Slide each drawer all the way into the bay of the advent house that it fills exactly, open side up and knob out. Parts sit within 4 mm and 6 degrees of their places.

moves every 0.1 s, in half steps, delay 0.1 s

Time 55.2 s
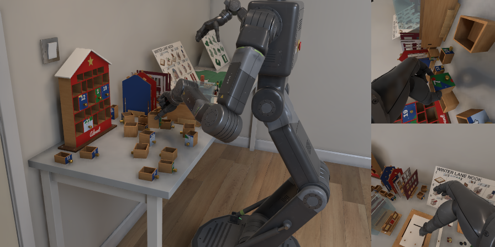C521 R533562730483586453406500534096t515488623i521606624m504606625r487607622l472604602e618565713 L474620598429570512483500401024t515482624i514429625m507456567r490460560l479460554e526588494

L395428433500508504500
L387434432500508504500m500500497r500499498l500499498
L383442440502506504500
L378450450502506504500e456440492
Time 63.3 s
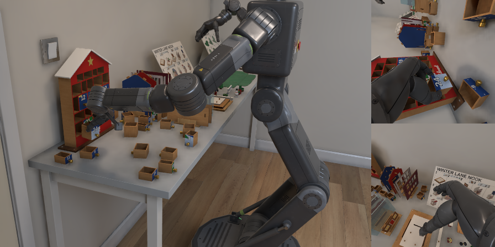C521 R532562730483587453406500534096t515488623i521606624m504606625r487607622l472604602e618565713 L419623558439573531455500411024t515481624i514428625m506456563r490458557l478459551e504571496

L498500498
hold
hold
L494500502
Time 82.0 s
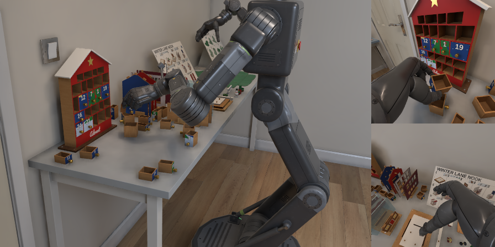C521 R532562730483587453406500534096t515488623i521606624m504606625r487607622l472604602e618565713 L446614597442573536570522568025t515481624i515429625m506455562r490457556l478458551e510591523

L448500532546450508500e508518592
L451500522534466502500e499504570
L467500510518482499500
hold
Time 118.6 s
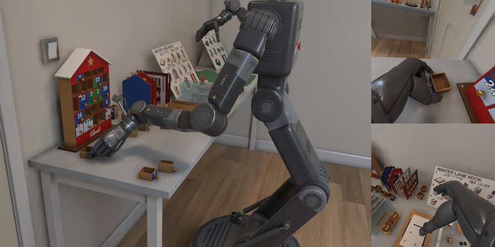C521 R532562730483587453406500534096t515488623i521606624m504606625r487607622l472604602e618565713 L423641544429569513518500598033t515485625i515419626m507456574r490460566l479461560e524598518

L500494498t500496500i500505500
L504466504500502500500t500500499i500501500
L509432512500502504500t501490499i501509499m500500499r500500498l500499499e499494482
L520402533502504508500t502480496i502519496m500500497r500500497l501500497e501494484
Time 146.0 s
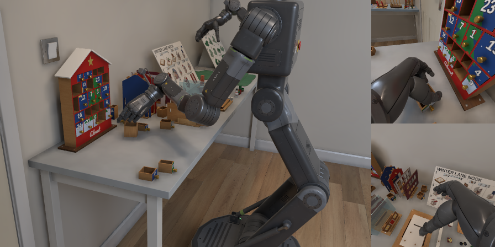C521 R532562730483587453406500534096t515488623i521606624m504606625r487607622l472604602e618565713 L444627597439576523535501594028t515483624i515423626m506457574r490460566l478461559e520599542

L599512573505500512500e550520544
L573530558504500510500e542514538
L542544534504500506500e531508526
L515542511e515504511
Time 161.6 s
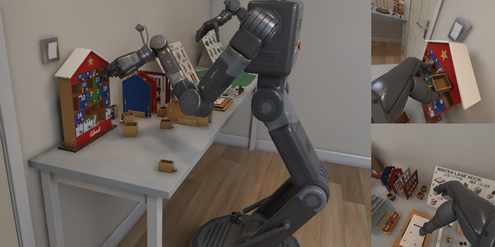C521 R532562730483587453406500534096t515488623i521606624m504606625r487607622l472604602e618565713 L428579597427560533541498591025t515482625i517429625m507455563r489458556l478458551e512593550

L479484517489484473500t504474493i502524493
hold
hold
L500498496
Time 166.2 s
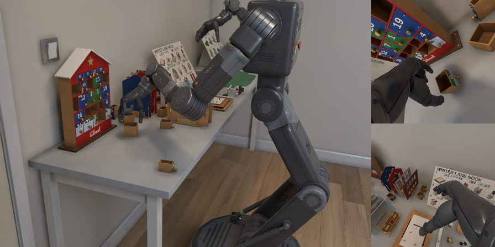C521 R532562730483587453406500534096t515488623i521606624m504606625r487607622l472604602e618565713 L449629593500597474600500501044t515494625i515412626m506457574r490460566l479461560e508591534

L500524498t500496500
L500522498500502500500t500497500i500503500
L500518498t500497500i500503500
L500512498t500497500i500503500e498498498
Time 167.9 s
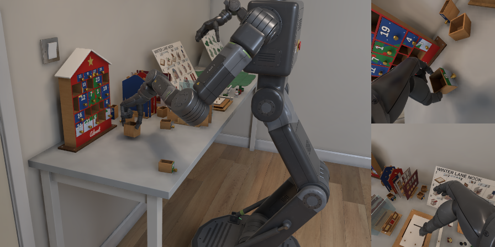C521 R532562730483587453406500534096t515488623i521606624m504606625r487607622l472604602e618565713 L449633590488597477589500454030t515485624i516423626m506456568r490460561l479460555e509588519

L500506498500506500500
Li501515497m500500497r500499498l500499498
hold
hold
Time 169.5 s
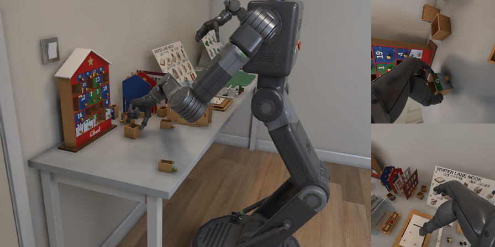C521 R532563731483586453406500534096t515488623i521606624m504606625r487607622l472604602e618565713 L453635596469581449585500448037t515489624i516418626m506457571r491461563l478460555e507590530

L498498496i499500500m500500502r500500502l500500502
L500500498500500500500r500500502l500500502
Lr499500502l501501503
hold
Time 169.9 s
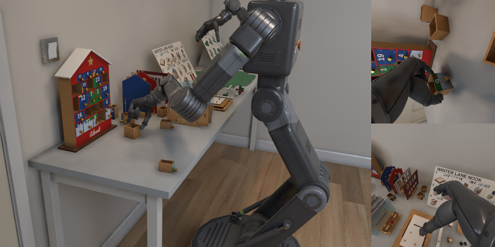C521 R532562730483587453406500534096t515488623i521606624m504606625r487607622l472604602e618565713 L453635596468579448585500448038t515489624i515417626m506457574r491461566l478460558e508590532

Lt500495500i500504500
L500498500500498502500
Lt500495500i500505500
Lt500496500i500505500
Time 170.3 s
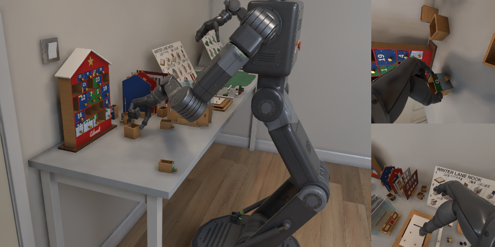C521 R532562730483587453406500534096t515488623i521606624m504606625r487607622l472604602e618565713 L453635597468579447586500449033t515486624i515420626m506457574r490460567l479461559e508590532

Lt500495499i501506499r500499499
Lt501485498i502515498m500500498r500500497l500500498
Lt502476495i503524494m500500497
Lt502474495i503525494m500500497r500500497l501500497
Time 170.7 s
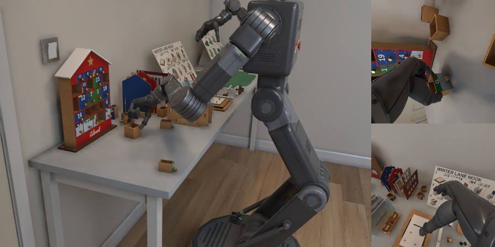C521 R532562730483587453406500534096t515488623i521606624m504606625r487607622l472604602e618565713 L453635597468579447586501449030t515484624i515423625m506457572r490460564l479461558e508590533

L500482498500504498500t502473494i503526493m500500497r500500497
L500454496498512496500m500500497r500500497l501499498
L496440496496530492500i502526494m500500497r500500497l500500498
L494448492493556488500m500500497r500500497l500500498
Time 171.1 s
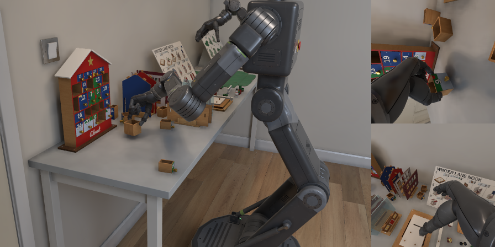C521 R532562730483586453406500534096t515488623i521606624m504606625r487607622l472604602e618565713 L453628597465579449580497441029t515484624i515424625m506457568r490460561l479460555e505588529

L489462487493576484500
L485474483493586484500m500500497r500499497l500499498e469434406
L479484483497588486500
L473492481503588488500
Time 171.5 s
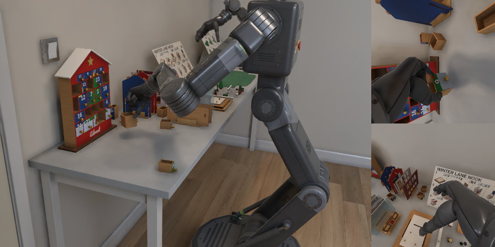C521 R532562730483587453406500534096t515488623i521606624m504606625r487607622l472604602e618565713 L450622595450581469535487407029t515484624i514423625m506456565r490460558l478459553e499576511

L467496480508578494500m500499498r500499499l500499498
L461498482514566505500
L461502486517554511500e488444463
L455504488517544515500r500499499
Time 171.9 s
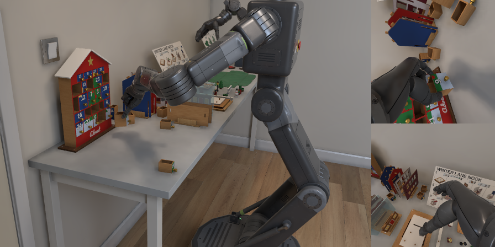C521 R532562730483587453406500534096t515488623i521606624m504606625r487607622l472604602e618565713 L443622593442581502488494401030t515484624i514423625m506455563r490459557l478458551e497564500

L442502497517530519500
L444504503513518519500
L468502506507508512500r499498499
L490498502
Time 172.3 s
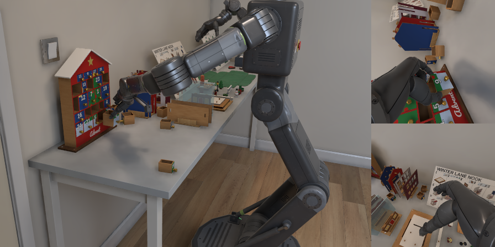C521 R532562730483587453406500534096t515488623i521606624m504606625r487607622l472604602e618565713 L433622594434573518474500404030t515484624i514423625m506455563r490458556l478458551e494559500

hold
hold
hold
hold
L492502500
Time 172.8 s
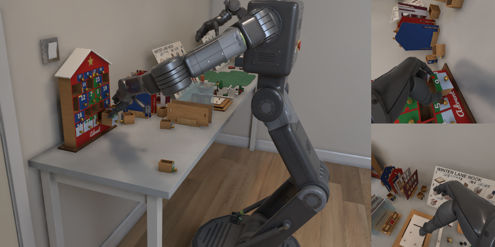C521 R532562730483587453406500534096t515488623i521606624m504606625r487607622l472604602e618565713 L432622594434573518473500404030t515484624i514423625m506455563r489457556l478458551e494559501

L484502501500502500500
L484502505
L486502507498502500500
L476498505496508492500
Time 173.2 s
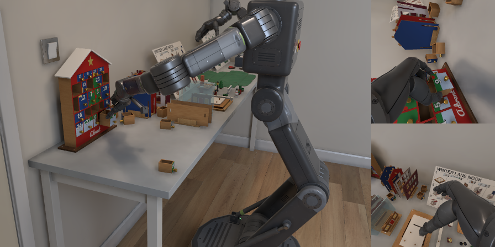C521 R532562730483587453406500534096t515488623i521606624m504606625r487607622l472604602e618565713 L430623595434573519472500404030t515484624i514423625m506455563r489457556l478458551e493559504

L464492502495514486500
L470490503497514486500
L486494499498508492500
hold
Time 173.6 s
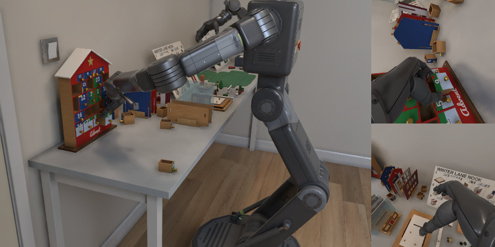C521 R532562730483587453406500534096t515488623i521606624m504606625r487607622l472604602e618565713 L424622596442578521465500406030t515484624i514423625m506455563r489457556l478458551e490560509

hold
L502498498
hold
L498500498t500482497i503518497
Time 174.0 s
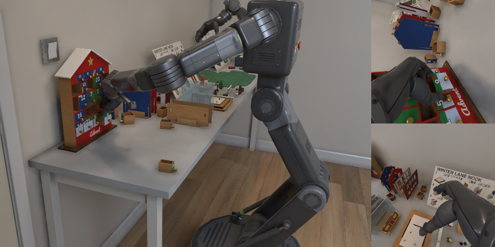C521 R532562730483587453406500534096t515488623i521606624m504606625r487607622l472604602e618565713 L424622596442579522464500407030t515484624i514423625m506455563r489457556l478458551e490560509

L492500502502500502500t500496500i501504500
L488498503t500501500i500499500
L490498502500500500500t500501500i499499500
Lt500501500i499498500
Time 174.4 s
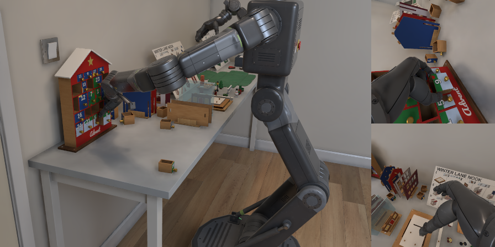C521 R532562730483587453406500534096t515488623i521606624m504606625r487607622l472604602e618565713 L423622597442578522464500407033t515486624i514421626m506455563r489457556l478458551e490561511

Lt500502500i500498500
L506500496t500505500i500496500m500501503r500501502l500501501
L516502493t500503500i501497500m500500506r501504504l501503503
L534510492i501499500m500501507r500501505l501502505
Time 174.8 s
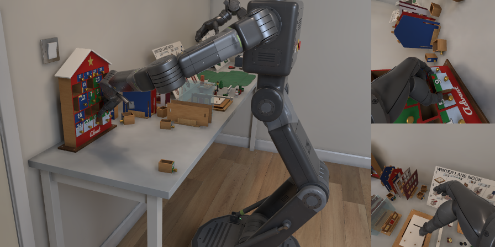C521 R532562730483587453406500534096t515488623i521606624m504606625r487607622l472604602e618565713 L422622597442578522464500407036t515488624i514419626m506456564r490457556l478458551e490561511

L558524503m500500506r500501503
L569536519t500499500m500500505r500499504l500500502
L547530530r500500504l500499503
L510516533m500500502
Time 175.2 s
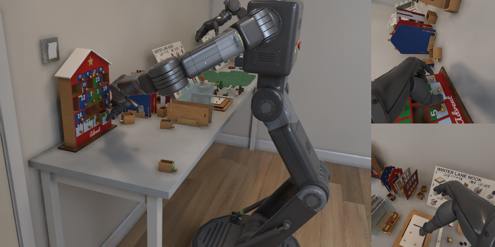C521 R532562730483587453406500534096t515488623i521606624m504606625r487607622l472604602e618565713 L433627598442578522464499407038t515490624i515417626m506456572r490459561l478461556e492561507

L479506527r500500502l500500502
L463500518r500500502
L465498510r500501501l501500501
L478498505r500501501l501500501
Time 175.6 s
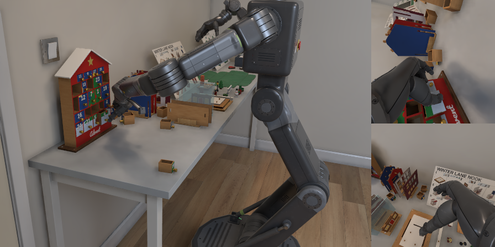C521 R532562730483587453406500534096t515488623i521606624m504606625r487607622l472604602e618565713 L429629604442578522464500407037t515489624i515417626m506456574r490459565l478460558e491564515

L488498501
L502498498l500501501
L533496490
L565496487e502474452
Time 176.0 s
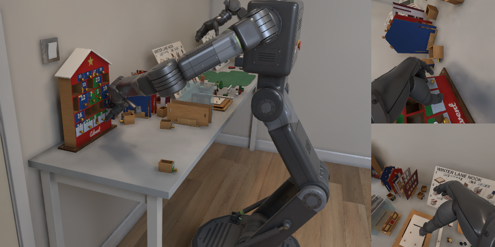C521 R532562730483587453406500534096t515488623i521606624m504606625r487607622l472604602e618565713 L428629605442578522464500407037t515489624i515417626m506456574r490460566l479461559e491564514

L586492492500498500500e502468450
L596488505e510486458
L603484517502496500500e534532466
L601486523502492502500e557576475
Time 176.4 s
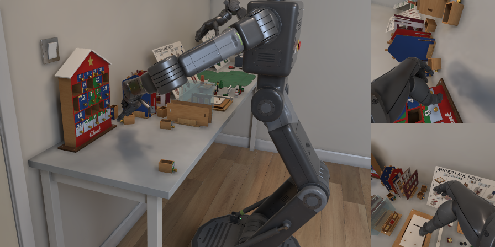C521 R532562730483587453406500534096t515488623i521606624m504606625r487607622l472604602e618565713 L446628605441578521465499406037t515489624i515417626m506456574r490460566l478461560e494563505

L599484527502488506500e565588487
L607486533502486508500e566590503
L618486542504482510500
L622498546504478510500
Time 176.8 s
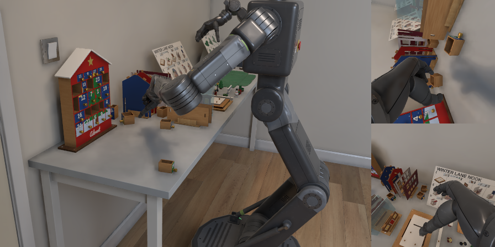C521 R532562730483587453406500534096t515488623i521606624m504606625r487607622l472604602e618565713 L465625610438576518471500404037t515489624i515417626m506456574r490460566l478461560e503576504

L618512548504478510500
L584532534502482510500
L547546518502488508500
L516540505
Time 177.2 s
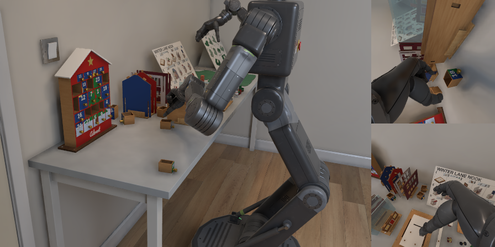C521 R533562730483586453406500534096t515488623i521606624m504606625r487607622l472604602e618565713 L488629619431571509487500401037t515489624i515417626m506456574r490460566l478461560e524597514

L502518500500498502500
hold
L498500500
hold
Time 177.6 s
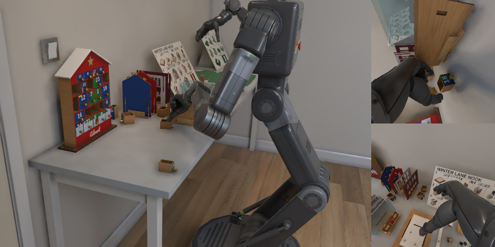C521 R532562730483587453406500534096t515488623i521606624m504606625r487607622l472604602e618565713 L489633620429570508489500401037t515489624i515417626m506456574r490460566l478461560e526598514

Lt500496500i500504500
L498502500t500495500i500505500
L496508500i500505500
L496516500t500496500i500505500
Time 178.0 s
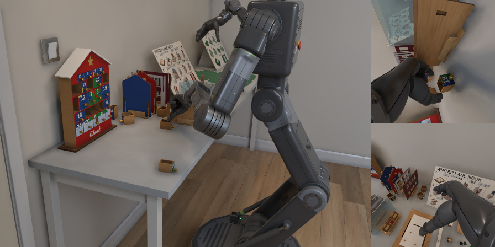C521 R532562730483587453406500534096t515488623i521606624m504606625r487607622l472604602e618565713 L489633620429570508488500401031t515485624i515421626m506456574r490460566l478461560e526599515

L498522500t500496500i500505500
L498524500t500496500i500506500
L500522498500500498500t500496500i500506500
L500518498t500496500i500506500
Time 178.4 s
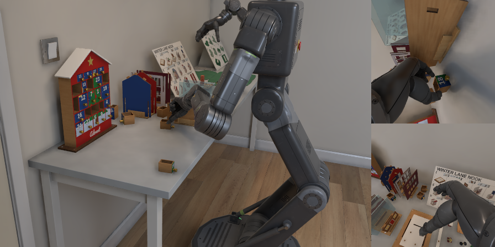C521 R532562730483587453406500534096t515488623i521606624m504606625r487607622l472604602e618565713 L489637620429570508488500401025t515481624i515427626m507456574r490460566l478461560e527599515

L498512498t500496500i500506500
Lt500498499i500503499
Lt501491498i502510497m500500499r500500498l501499499
Lt502483496i503517495m500500497r500500497l501500497
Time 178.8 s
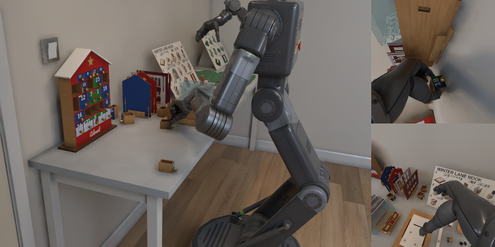C521 R532562730483587453406500534096t515488623i521606624m504606625r487607622l472604602e618565713 L489640620430571508488500401020t515479624i515431626m507456574r490460566l478461560e528599515

Lt502479495i503519494r500500497l501500497
Lm500500497r500500497l501500497
L498488498i502519494m500500497r500500497
L496460494500504500500m500500497r500500497l500500498
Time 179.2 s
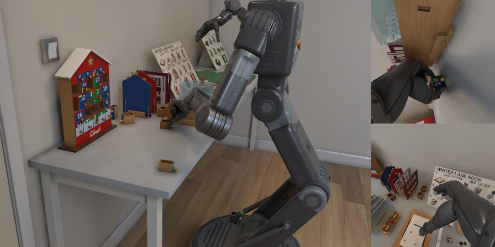C521 R532562730483587453406500534096t515488623i521606624m504606625r487607622l472604602e618565713 L489640620430571508488500401018t515478624i516432625m507456570r490460562l479461556e527599515

L487428485500508502500m500500497r500500497l500500498
L473402473500512502500
L458390458500514502500m500500497r500499497l500499498
L447388445500514502500
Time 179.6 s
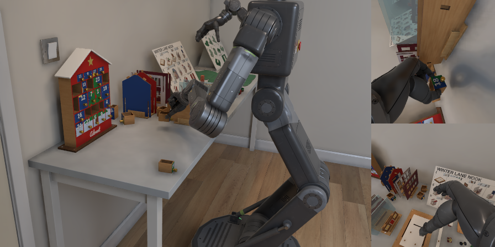C521 R532562730483586453406500534096t515488623i521606624m504606625r487607622l472604602e618565713 L485624617430570513482500402019t515478624i515433625m507456567r490460559l479461554e517591508

L439396435500512502500m500500497l500499498
L431408429500510502500
L424424424500510502500m500499498r499499499l500499499
L414442418502508504500
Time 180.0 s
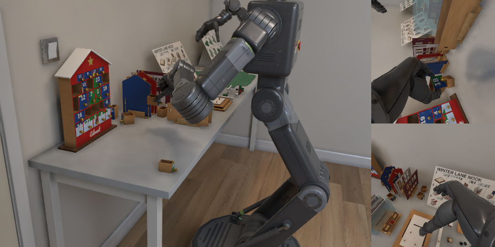C521 R532562730483587453406500534096t515488623i521606624m504606625r487607622l472604602e618565713 L473604603430569518474499403019t515478624i515433625m507456563r490459557l478459552e507571493

L408464411502506504500
L402490409502502504500r500498499
L402516415502500504500
L402540421504498506500
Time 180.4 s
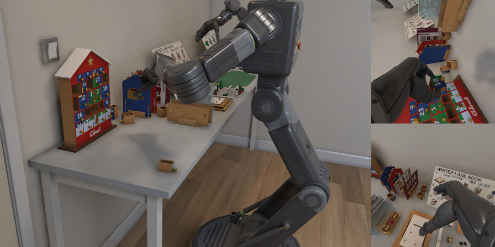C521 R532562730483587453406500534096t515488623i521606624m504606625r487607622l472604602e618565713 L454598586428566522471499404019t515478624i515433625m507455563r490458556l478459551e508555481

L403556433504494508500
L406568447504492508500
L410564464502492506500
L424542488502494504500e480528535
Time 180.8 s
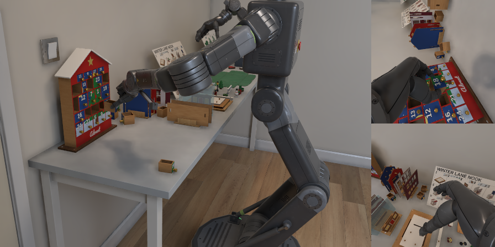C521 R532562730483587453406500534096t515488623i521606624m504606625r487607622l472604602e618565713 L434610573424562520474500403019t515478624i515433625m507455563r490457556l478459551e505554483

L444520505500496502500e484532533
L472508507500498502500
hold
hold
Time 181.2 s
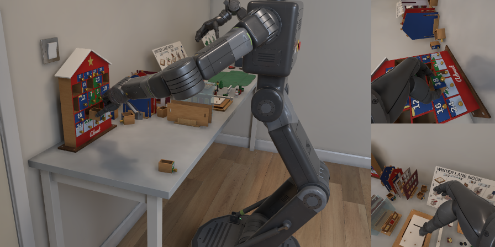C521 R532562730483587453406500534096t515488623i521606624m504606625r487607622l472604602e618565713 L424614574423561518477500403019t515478624i515433625m507455563r490457556l478459551e503558487

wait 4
L500498500
hold
hold
L494500504498500498500
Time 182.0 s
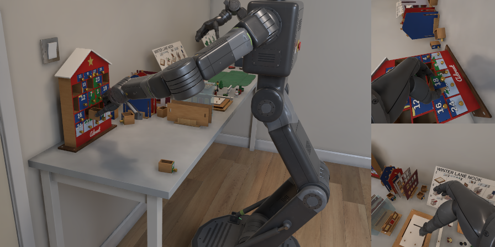C521 R532562730483587453406500534096t515488623i521606624m504606625r487607622l472604602e618565713 L424614574423561518477500403019t515478624i515433625m507455563r490457556l478459551e503558487

L488500507498502498500
L486500509498502498500
L486502507498502498500
L472496503495512486500
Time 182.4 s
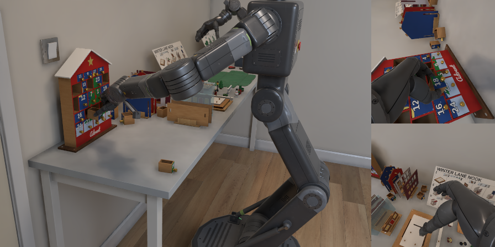C521 R532562730483587453406500534096t515488623i521606624m504606625r487607622l472604602e618565713 L422614575424562518476499403019t515478624i515433625m507455563r490457556l478459551e502559489

L462488498491524476500
L472486499495522480500
hold
hold
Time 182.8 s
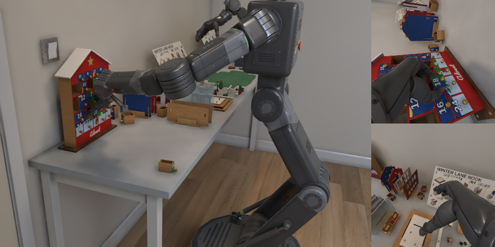C521 R532562730483587453406500534096t515488623i521606624m504606625r487607622l472604602e618565713 L417613576434571524464499407019t515478624i515433625m507455563r490457556l478459551e497560496

L502498498
hold
hold
L492498502t500485497i502514497
